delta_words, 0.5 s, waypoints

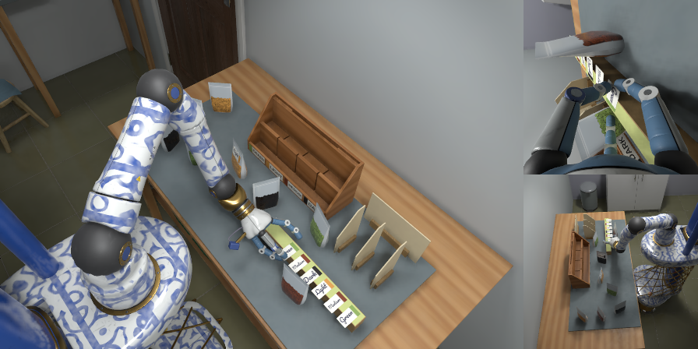R 54 1009 505, 65 54 -53, -4 72 69, 46, tips 0 -8 146, 13 7 148, -61 35 147. Base. Camera 1078, 0 79 61, 100 0 0

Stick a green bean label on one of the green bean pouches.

R up 4 close 8t500499500i488493496m500500500 B500500500
